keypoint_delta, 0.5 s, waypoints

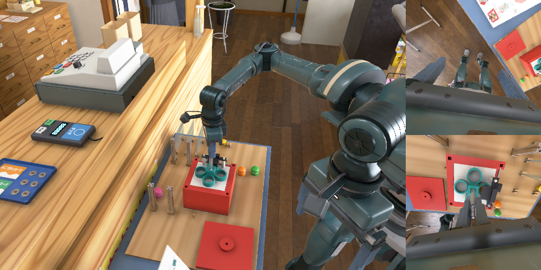R 34 660 767, 1 100 0, -13 0 99, 11. L 205 428 295, 0 100 0, -42 0 91, 110. Base. Camera 876, 0 61 79, 100 -1 0

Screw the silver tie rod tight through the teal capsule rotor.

R500505500497501511502501490 L500500500 B500500500
